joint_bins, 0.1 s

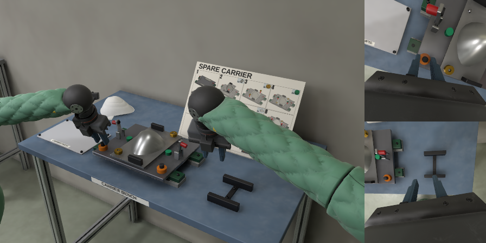R joints 106 39 -86 115 -94 87 62, 732 -63 175, 38 10 -92, 25 -97 0, 37. L joints 93 68 -81 122 -104 89 64, 711 371 84, 39 8 -92, 20 -98 0, 26. Torso joints 471. Base. Camera 12 -466 726, 72 51 -48, 57 -82 -1

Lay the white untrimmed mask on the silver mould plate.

128 128 128 128 128 128 128 85 131 126 131 121 135 135 127 60 128 128 128 128
